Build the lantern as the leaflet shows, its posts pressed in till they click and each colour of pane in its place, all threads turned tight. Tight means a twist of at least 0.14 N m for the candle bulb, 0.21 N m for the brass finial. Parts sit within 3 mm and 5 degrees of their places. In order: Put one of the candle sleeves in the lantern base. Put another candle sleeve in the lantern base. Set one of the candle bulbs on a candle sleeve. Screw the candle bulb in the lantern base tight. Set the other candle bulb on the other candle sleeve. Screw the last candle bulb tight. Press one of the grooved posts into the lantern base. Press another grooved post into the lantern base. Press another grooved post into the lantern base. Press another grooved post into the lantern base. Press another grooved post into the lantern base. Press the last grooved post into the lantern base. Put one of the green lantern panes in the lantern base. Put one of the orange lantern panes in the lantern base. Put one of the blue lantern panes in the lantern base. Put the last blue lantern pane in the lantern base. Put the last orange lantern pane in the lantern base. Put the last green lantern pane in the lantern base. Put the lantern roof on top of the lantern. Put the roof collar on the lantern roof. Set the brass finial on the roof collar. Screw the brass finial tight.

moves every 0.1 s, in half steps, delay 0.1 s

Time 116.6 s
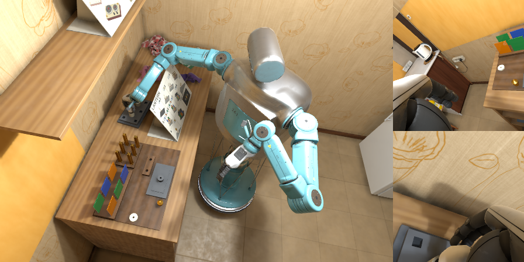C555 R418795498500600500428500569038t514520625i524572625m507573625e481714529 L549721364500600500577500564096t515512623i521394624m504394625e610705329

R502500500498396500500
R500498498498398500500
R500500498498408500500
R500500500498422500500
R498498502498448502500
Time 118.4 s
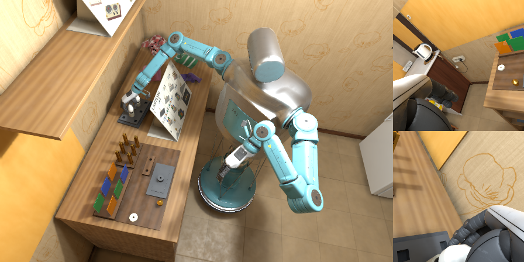C555 R419795498500600500407500464029t515523625i525567626m507567626e489707544 L549721364500600500577500564096t515512623i521394624m504394625e609705329

R502502500500506500500t501518496i499495498m499495497
R502500500500528498500t501518495i499493498m499493497
R500500500500556498500t502517496i499492498
R498500500500580500500t502516496m500492497e484510478
R498500500500596502500
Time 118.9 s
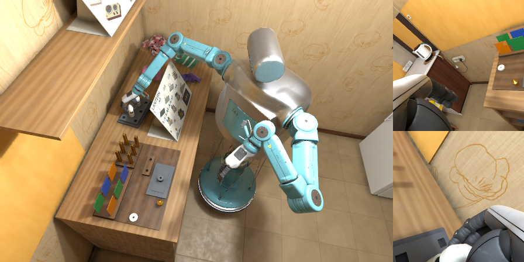C555 R419795498501600500403501477027t515526624i524567625m506568625e489708543 L549721364500600500577500564096t515512623i521394624m504394625e609705329

R498500500500602502500
R498500500500604500500e464526438
R498500502500604498500
R498500502502602498500
R500500502502596500500
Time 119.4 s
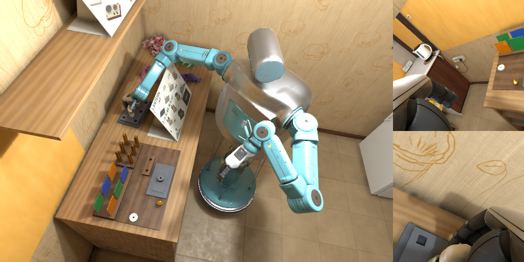C555 R419795498500600499425500566027t515525624i524567625m506567625e481713531 L549721364500600500577500564096t515512623i521394624m504394625e609705329

R500500502500582500500
R500500502500550500500
R500500500500520500500
hold
hold
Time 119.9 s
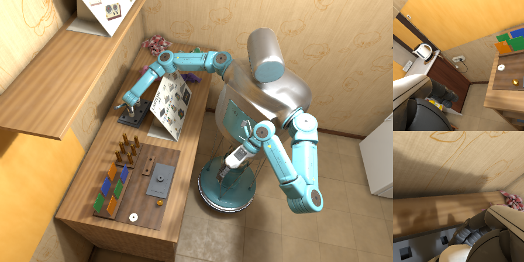C555 R419795498500600500473500596026t515525624i524567625m506567625e477718517 L549721364500600500577500564096t515512623i521394624m504394625e609705329

hold
Rt501509498i499496499m500496499
R500500502t500499500i500499500m500499500
Ri500501500m500501500
R500500500500494498500t500499500i500502500m500502500
R500500500500472500500t500499500i500503500m500503500
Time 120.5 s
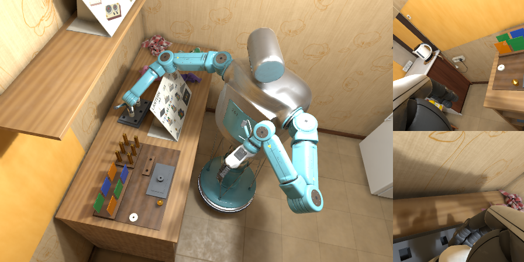C555 R419795498500600500472500596030t514523625i524567625m506568625e477718518 L549721364500600500577500564096t515512623i521394624m504394625e609705329

R500500500500444500500t500498500i500503500m500503500e510478546
R500500502500420500500t500496500i500505500m500504500
R500500500500404500500
R502500500500398500500t501498500
R502500498500396500500t501500500
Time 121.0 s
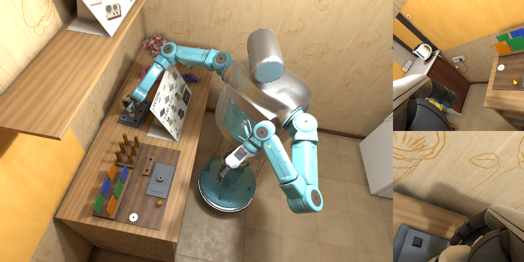C555 R418795498500600500421500562039t514519625i524573625m506573625e481714529 L549721364500600500577500564096t515512623i521394624m504394625e609705329

R502500500498396500500
R500500500498400500500
R500500500498410500500
R500498500498422500500
R498498500498448502500
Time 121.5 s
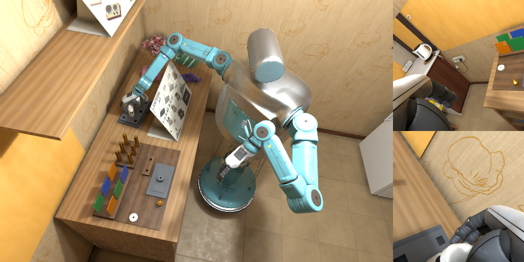C555 R419795498501600501401501487039t515520625i524574625m506573625e488708543 L549721364500600500577500564096t515512623i521394624m504394625e609705329

R496498500498476502500
hold
hold
hold
Rt500505500i500496500m500496500
Rt500506500i500495500m500495500
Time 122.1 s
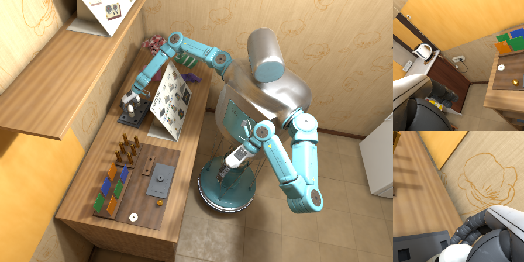C555 R419795498500600500407500464039t515520625i524574625m506573625e489707544 L549721364500600500577500564096t515512623i521394624m504394625e609705329

Ri500495500m500495500
R500500500500502500500t500505500i499495500m500495500
Rt500499500i499495500m500495500
Rt500504499i499499499m500499499
Rt501510498i499497499m500497499
R502500500500504500500t501517496i499494499m500495498
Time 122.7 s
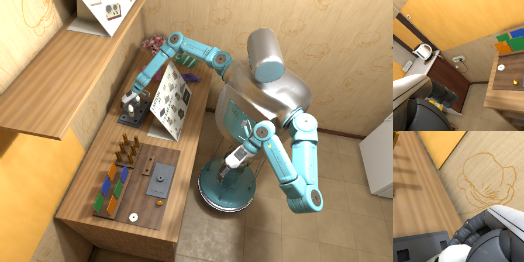C555 R419795498500600500406500465029t515523625i524567626m506567626e489707544 L549721364500600500577500564096t515512623i521394624m504394625e609705329

R502500500500528498500t501517496i499493499m500493498
R500500500500556498500i499491498m499492497
R498500500500580500500m499491497
R498500500500596502500t502516496e474516462
R498500500500602500500
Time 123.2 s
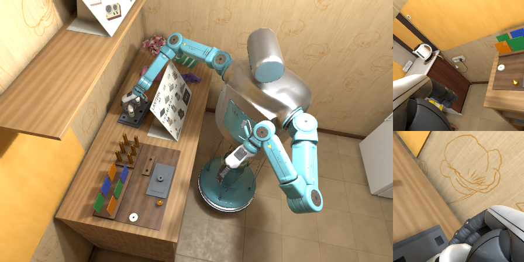C555 R419795498501600500400501499027t515526624i524567626m506567625e488709542 L549721364500600500577500564096t515512623i521394624m504394625e609705329

R498500500502604500500
R498500500502604500500
R500500502500602500500
R500500502500596500500e470522424
R500500502500584498500
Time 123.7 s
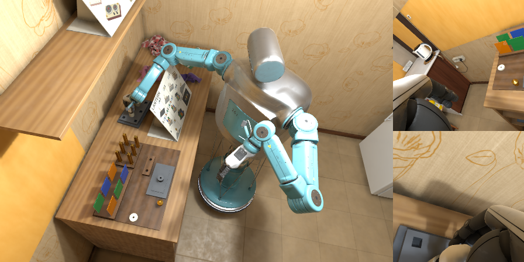C555 R419795498500600500431500573026t514525625i523567625m506567625e480715527 L549721364500600500577500564096t515512623i521394624m504394625e609705329

R500500500502550498500
R500500500502518500500
hold
R500500502500500500500
hold
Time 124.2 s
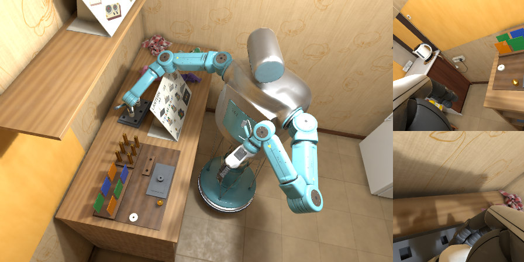C555 R419795498500600500473500596026t515525625i524567625m506567625e477718517 L549721364500600500577500564096t515512623i521394624m504394625e609705329

Rt501509498i500496499m500496499
Rt501500500i500500501m500499500
Rt500499500i500501500m500501500
Rt500499500i500502500m500502500
R500500500500484500500t500499500i500503500m500503500
R500500500500458500500t500498500i500503500m500503500
R500500500500430500500t500496500i500505500m500505500
R500500500500410500500
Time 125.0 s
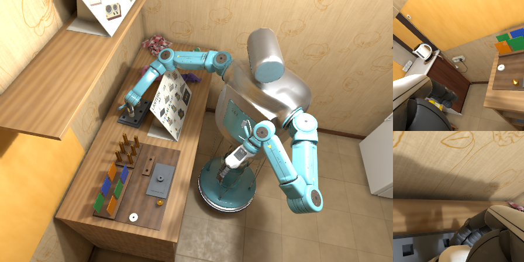C555 R418795498500600500455500589034t515521625i524570626m506570625e477717520 L549721364500600500577500564096t515512623i521394624m504394625e609705329

R500500498498400500500t500498500
R502500498498398500500t501500500
R502500500498398500500
R502500500500396500500
R500498500498404500500
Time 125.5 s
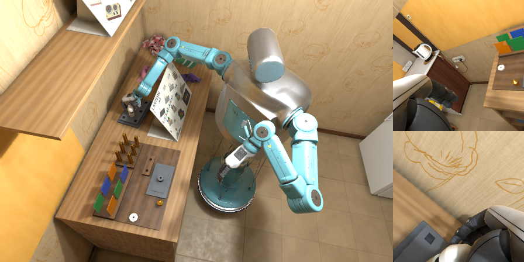C555 R419795498500600500402500521040t515519625i524574626m506574625e485711538 L549721364500600500577500564096t515512623i521394624m504394625e609705329

R500500500498416500500
R498500500498434500500
R498498500498462500500
hold
hold
